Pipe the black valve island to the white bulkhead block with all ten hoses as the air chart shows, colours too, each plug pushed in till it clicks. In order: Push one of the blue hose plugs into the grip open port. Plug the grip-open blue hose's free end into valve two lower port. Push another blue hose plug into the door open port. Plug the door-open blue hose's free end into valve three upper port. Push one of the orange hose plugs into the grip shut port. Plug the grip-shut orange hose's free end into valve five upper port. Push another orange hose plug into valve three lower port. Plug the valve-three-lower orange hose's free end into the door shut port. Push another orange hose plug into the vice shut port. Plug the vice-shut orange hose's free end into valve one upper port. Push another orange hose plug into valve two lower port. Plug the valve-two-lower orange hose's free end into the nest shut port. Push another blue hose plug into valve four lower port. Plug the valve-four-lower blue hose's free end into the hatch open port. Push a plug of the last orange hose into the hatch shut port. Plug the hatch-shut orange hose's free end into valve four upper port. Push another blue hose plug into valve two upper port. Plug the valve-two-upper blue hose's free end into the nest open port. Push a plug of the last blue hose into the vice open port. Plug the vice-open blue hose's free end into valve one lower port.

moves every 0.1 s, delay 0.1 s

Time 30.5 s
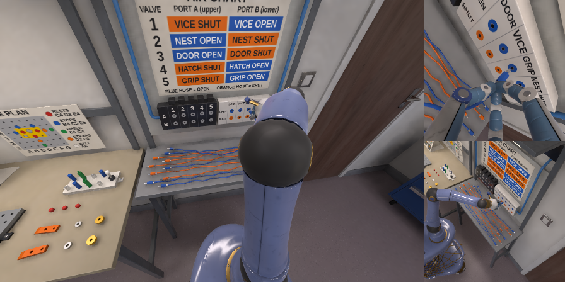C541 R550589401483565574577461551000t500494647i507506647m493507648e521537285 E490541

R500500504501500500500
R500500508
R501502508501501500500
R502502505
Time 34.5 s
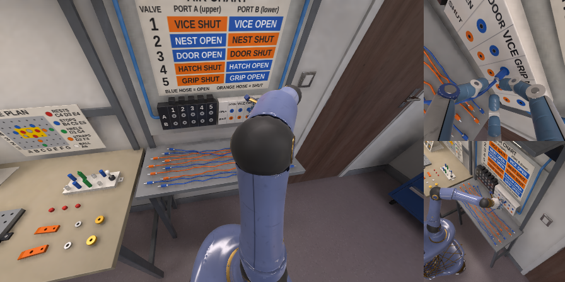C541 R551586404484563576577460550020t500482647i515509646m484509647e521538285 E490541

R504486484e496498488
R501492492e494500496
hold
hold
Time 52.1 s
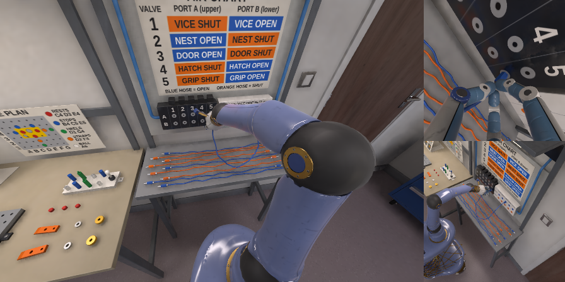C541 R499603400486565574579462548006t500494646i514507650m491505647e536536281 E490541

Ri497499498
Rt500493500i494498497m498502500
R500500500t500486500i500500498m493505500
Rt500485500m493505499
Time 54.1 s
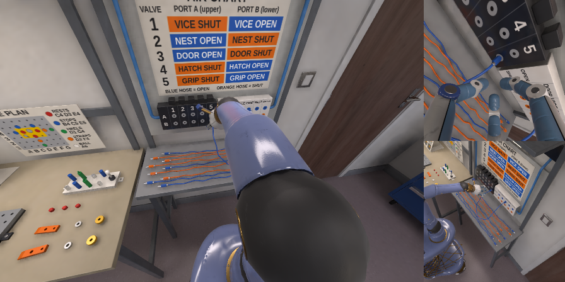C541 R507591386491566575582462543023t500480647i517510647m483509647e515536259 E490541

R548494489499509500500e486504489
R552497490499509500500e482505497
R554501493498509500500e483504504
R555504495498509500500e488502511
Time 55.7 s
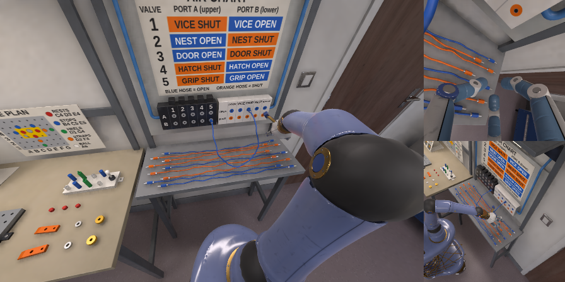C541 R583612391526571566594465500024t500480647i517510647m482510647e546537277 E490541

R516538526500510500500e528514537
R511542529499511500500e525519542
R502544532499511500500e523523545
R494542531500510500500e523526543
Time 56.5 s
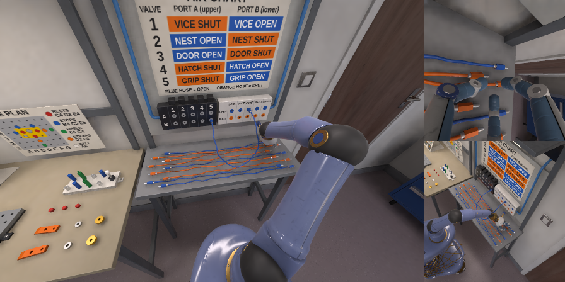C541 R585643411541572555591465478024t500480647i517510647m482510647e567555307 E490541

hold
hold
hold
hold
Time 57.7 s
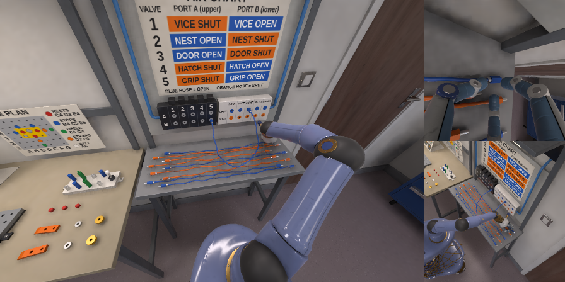C541 R592646421540572557592465480024t500480647i517510647m482510647e579568311 E490541

R508506510
R504509509
R500507511
R498503514
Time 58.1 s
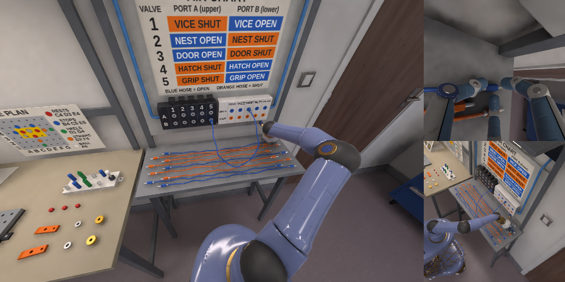C541 R594648425539572557592465480024t500480647i517510647m482510647e581572314 E490541

R496501515
R496500515
R496499513
R497499510
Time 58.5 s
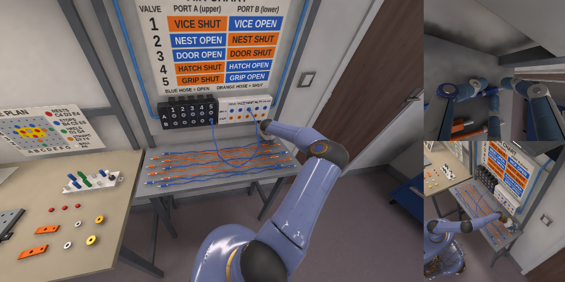C541 R592648431540572557592465480024t500480647i517510647m482510647e579576319 E490541

hold
R500500502
hold
hold
hold
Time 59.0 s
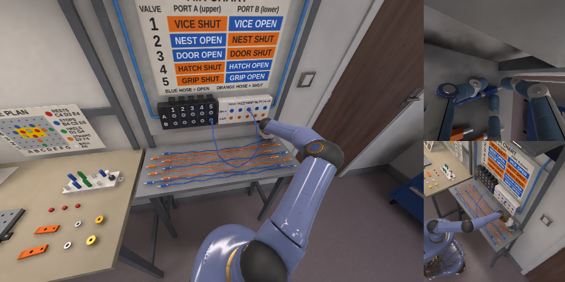C541 R592649432540572557592465480024t500480647i517510647m482510647e579577320 E490541

R494499496i498499499m502499499
R489499492500499500500t500504498i494496497m506497497
R489502492t500502500i499499500m501500500
R492507494t500502499i497498499m503499499
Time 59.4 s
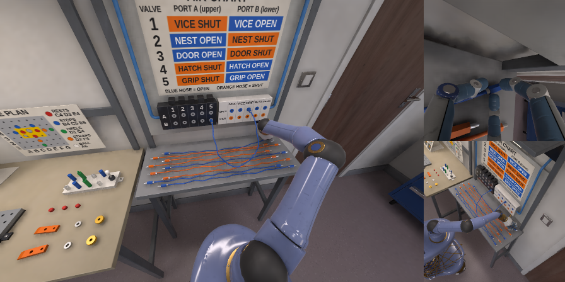C541 R589649430539572558592465481017t500482646i514508645m486508645e579575319 E490541

R495509497t500505498i494496497m507496497
R498508498t500499501i502501501m499501501
hold
R500502500t500497502i505503502m494503503
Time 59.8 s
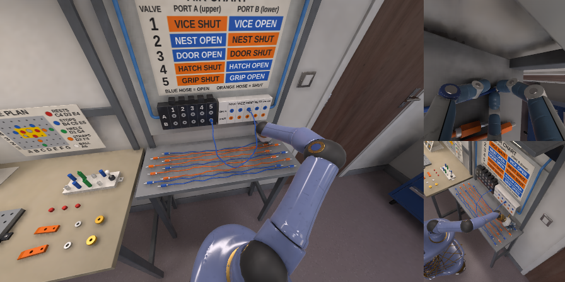C541 R587651429539572558592465481017t500484645i515508646m486508646e579576319 E490541

hold
Rt500496502m498501500
hold
Rt500501501i497498500m503498500
Rt500503501i496498500
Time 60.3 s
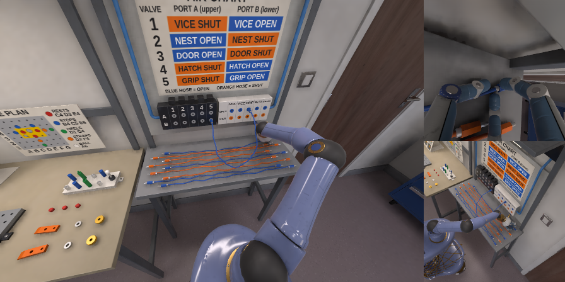C541 R587651429539572558592465481019t500484646i516509646m485509646e579576319 E490541

Ri496498500
Rt500503501i496498500m504497500
Rt500503501i496498500m504497500
Rt500504500i496497500m504497500
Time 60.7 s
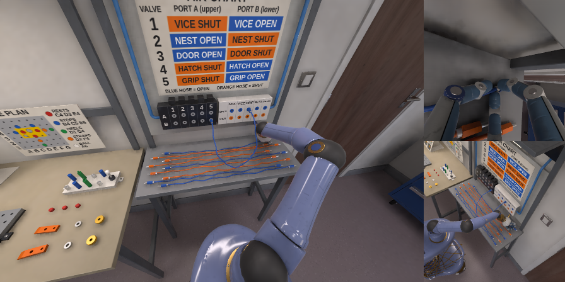C541 R587652429539572558592465481009t500489646i511507647m489507647e579576319 E490541

Rt500505500i495497500m505496500
Rt500505500i495497500m505495499
Rt500506500i495497500m506495499
Rt500501499i495497499m502497498
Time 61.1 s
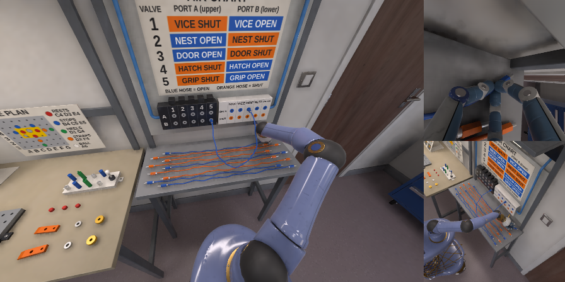C541 R587652429539572558592465481003t500491648i507504647m491507649e579576319 E490541

hold
Rt500510495i490494494m512491493
R501500500
R500497500
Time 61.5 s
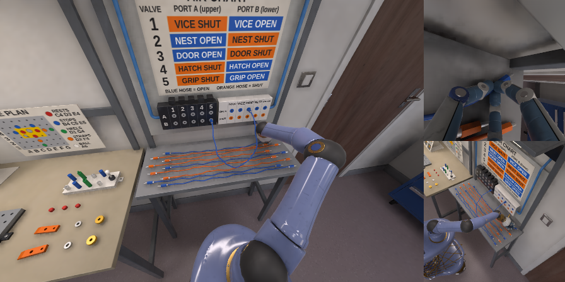C541 R587651429539572558592465481001t500492648i506503648m491507648e579576319 E490541

R500492500
R499486499
R498484497t500510495i492495495m512491493
R498490497t500511495i491494494m513491492
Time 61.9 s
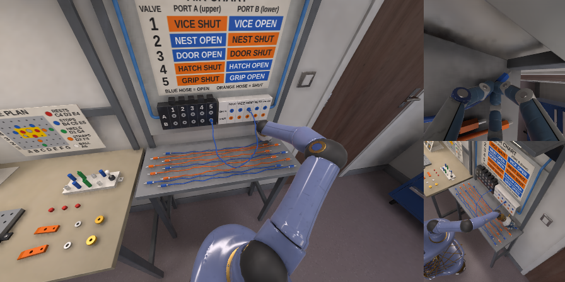C541 R587648429539572557592465481000t500492648i504503647m492507648e578573317 E490541

R500496499t500512494i490494493m514490491
R500498500t500513493i489493492m515489490
Rt500513493i488492491m516489489
Rt500514493i487492491m517488489
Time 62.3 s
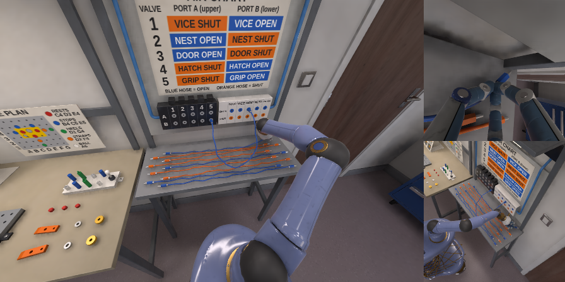C541 R587646428540572557592464481000t500493648i503503646m492507648e578573317 E490541

Rt500514492i504501500
hold
hold
hold
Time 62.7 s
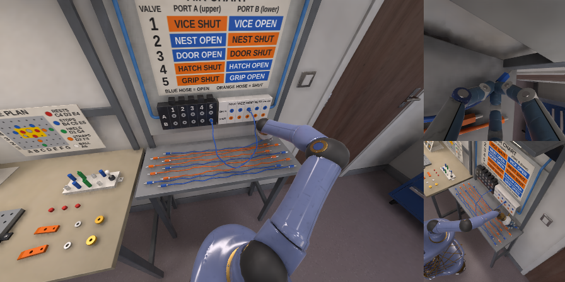C541 R587646428540572557592464481001t500493648i507505647m493507648e578573317 E490541

hold
hold
hold
hold
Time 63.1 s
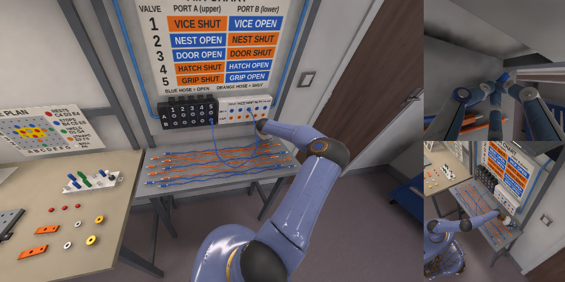C541 R587646428540572557592464481001t500493648i507505647m493507648e578573317 E490541

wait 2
R500498498500499501500
R500498497500497501500
R501498494500495501500
R501498492501494501500
R503498491501493501500e506492486
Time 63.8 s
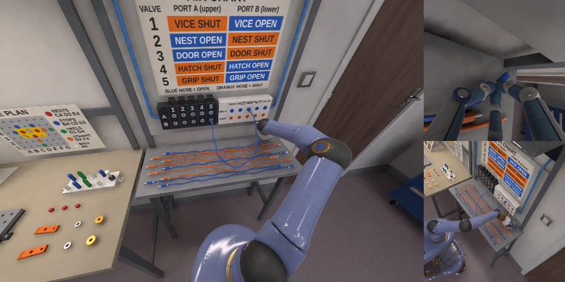C541 R587646427537572559592464485001t500493647i507505647m493507648e580572314 E490541

R503498488501492501500
R504496481501490501500
R506492472501488501500
R506484464501486501500
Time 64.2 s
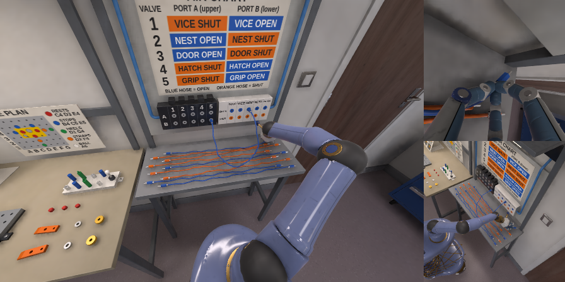C541 R588645421530571564593464496001t500493647i507505647m493507648e583566305 E490541

R503474459501486501500
R499466460500487501500
R495461465500488500500
R490457471500490500500
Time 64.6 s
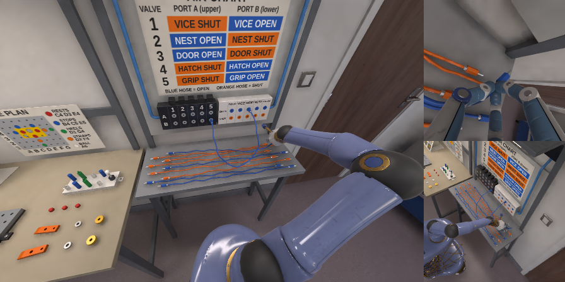C541 R589632405517570570592464513001t500493647i507505647m493507648e584556284 E490541

R487455474500491500500
R483454478500491501500
R480454481500491501500
R476454484500491501500e508504478
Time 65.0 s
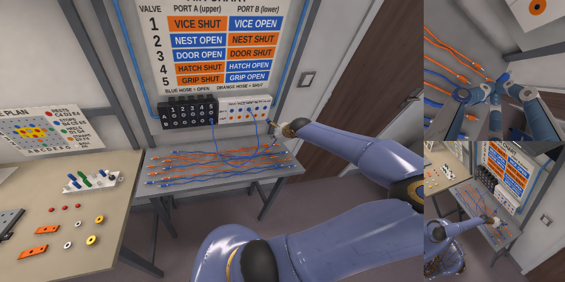C541 R582613395508569572590464524001t500494647i507505647m493507648e585554269 E490541

R472455487500491500500e507504484
R469458490500491500500e503502491
R464461492500491500500e500500496
R460464494500491501500e497498501
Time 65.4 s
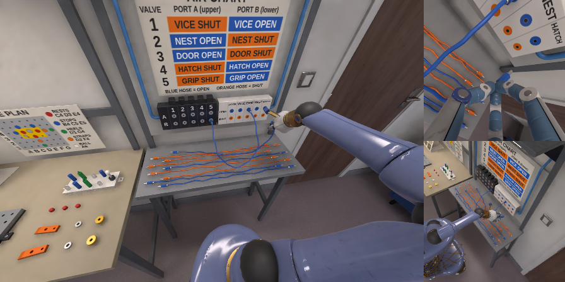C541 R570595390500568573586463535001t500494647i507505647m493507648e586555264 E490541

R455469497500491501500e495496506
R451477501500491500500e493495511
R449486504500491500500e491493515
R448496508501492501500e488492518
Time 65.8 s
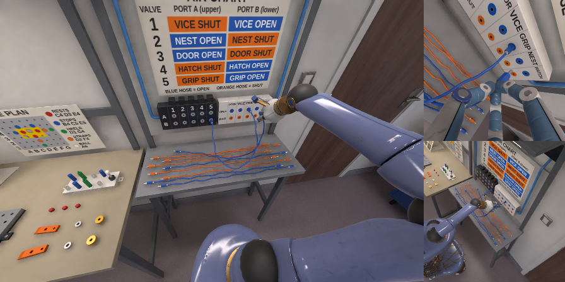C541 R551584389491568573581463545001t500494647i507505647m493507648e582552268 E490541

R450504512501493501500e486491520
R458511514501494500500e486493521
R468513514500496500500
R479511513500497500500
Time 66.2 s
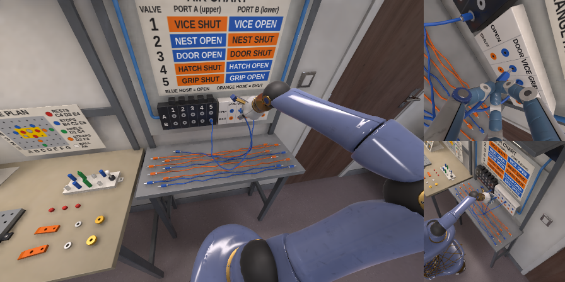C541 R532586394484567572577463552001t500494647i507505647m493507648e576548277 E490541

R488508512
R495504507
R499501502
hold
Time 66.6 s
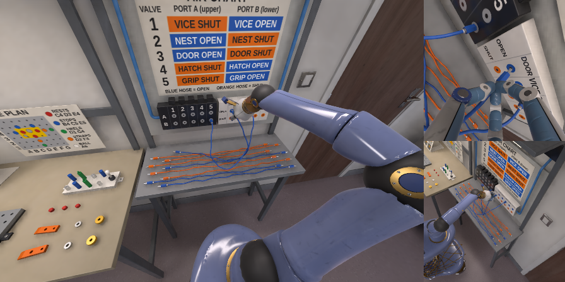C541 R527589398482568571576463554001t500494647i507505647m493507648e574548280 E490541

hold
hold
hold
hold
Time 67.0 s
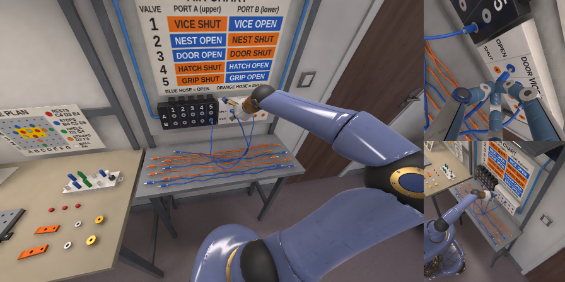C541 R527589398482568572576463554001t500494647i507505647m493507648e574548280 E490541

R500502504500501500500
R500504507500502500500
R499504506
R500503504
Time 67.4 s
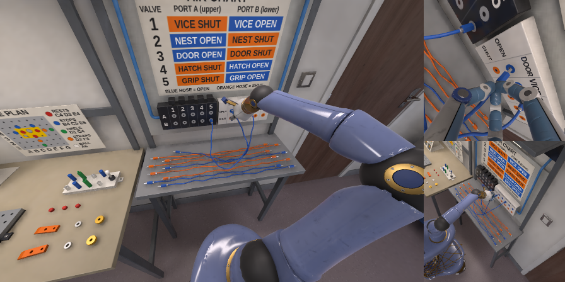C541 R527590400484568572577463552001t500494647i507505647m493507648e573547281 E490541

R501503503
R501502503
R501501502
R501501502
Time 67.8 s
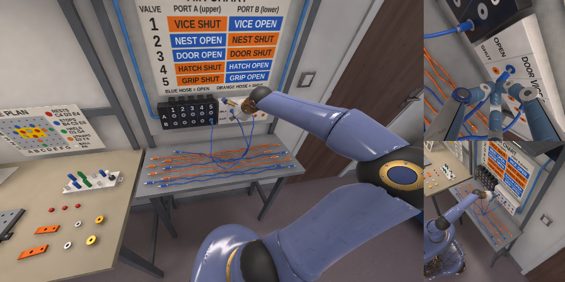C541 R528591401484568572577463552001t500494647i507505647m493507648e573547282 E490541

R500501503
R500501503
R499500503
R499499504
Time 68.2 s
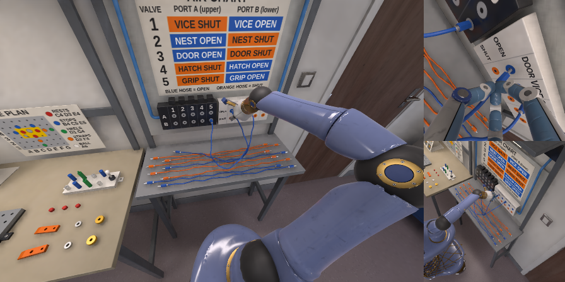C541 R528592402484568572577463552001t500494647i507505647m493507648e572548284 E490541

hold
R499499503500500500500
hold
R499500503
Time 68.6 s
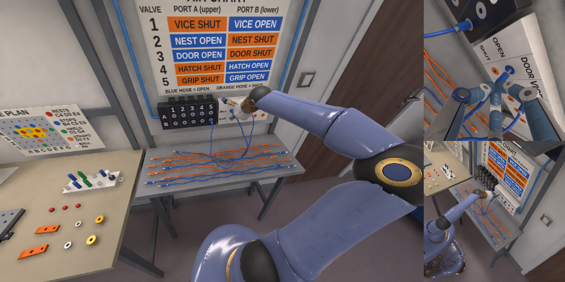C541 R527592402484568571577463553001t500494647i507505647m493507648e572548284 E490541

hold
R500500500
R500500498
R500500497
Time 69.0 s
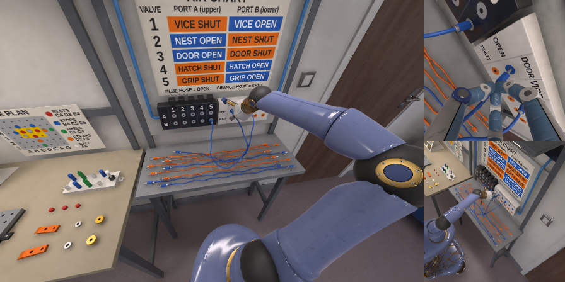C541 R528592401484568572577463552001t500494647i507505647m493507648e572547283 E490541

R501501497
R500501499
R499501501
R499501502
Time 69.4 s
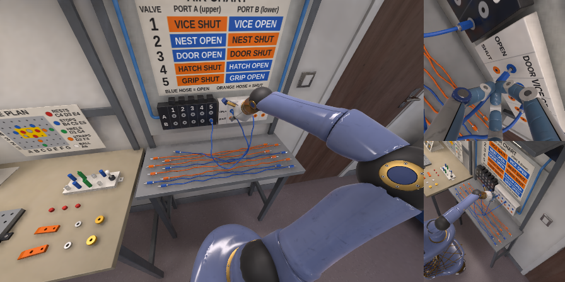C541 R528592401484568572577463552001t500494647i507505647m493507648e572547282 E490541

R499501502
R499500503
R500500503
R500499503
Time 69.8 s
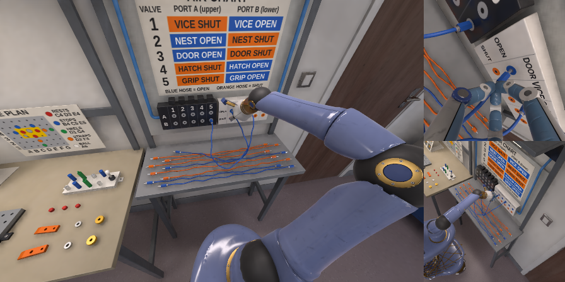C541 R527592402484568572577463552001t500494647i507505647m493507648e572547283 E490541

hold
hold
hold
R499499505e502503506
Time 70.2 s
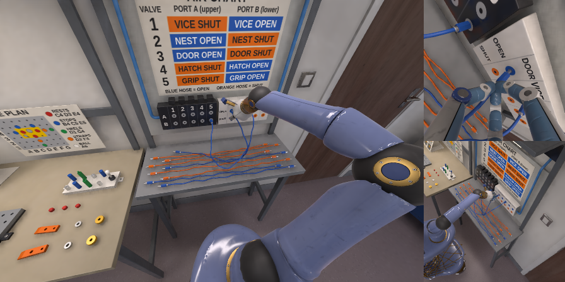C541 R527592402484568572577463552001t500494647i507505647m493507648e572547284 E490541

R498499510
R498500513
R498500513
R498500514
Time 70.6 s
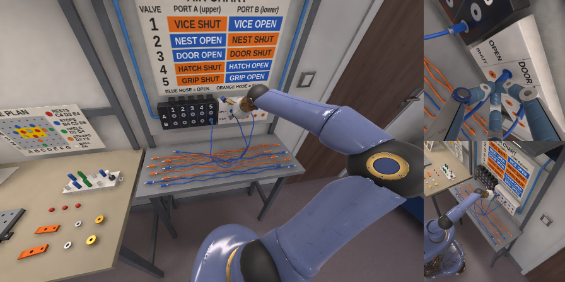C541 R527592407484568571577463553001t500494647i507505647m493507648e572549288 E490541

R497501515
R498501513
R498501511i501499502
R499502506i504500503m518490489
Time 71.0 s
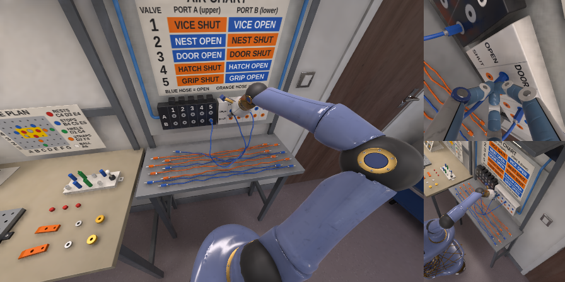C541 R526591408484569571577463553000t500493647i505503645m491504648e571549291 E490541

R500503500i505501504
R500503497i506502504
R501502496i503501502
R500501497i502499499
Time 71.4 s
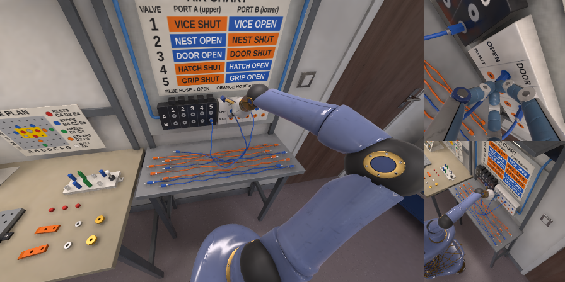C541 R527592405484568572577463552001t500493647i508505649m492505648e571548287 E490541

R500501499i500498498
Ri498499498
hold
Rt500497499i499500499m501499498
R500500500t500490499i504502499m495502498
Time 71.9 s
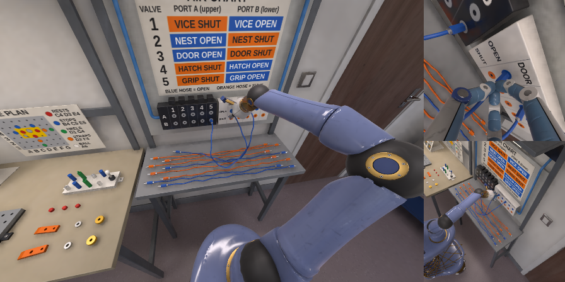C541 R527592405484568572577463552002t500493647i508505647m491505648e571548287 E490541

R500500501t500486499i507504500m492504498
R500499500t500487499m492504497
R501498498t500495500i504502500m495503499
R501496495t500501501m499501501
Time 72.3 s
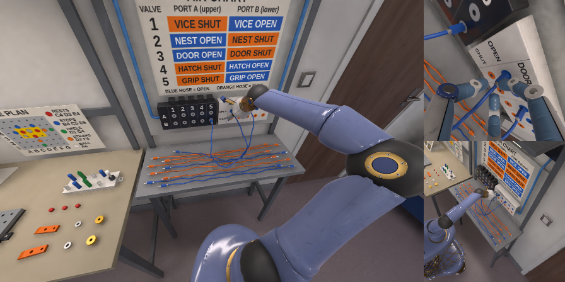C541 R527592405484568572577463552022t500479646i514509647m483509645e571548287 E490541

R502493491t500503501
R503487485
R504482480m501499500
R504482480
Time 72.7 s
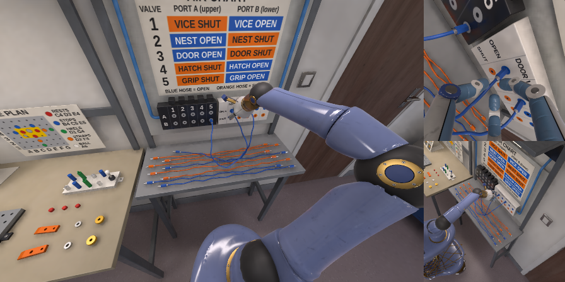C541 R528587399484568572577463552020t500482647i515509646m484509647e572547281 E490541

R504486485e507501488
R502492492e506502495
hold
hold
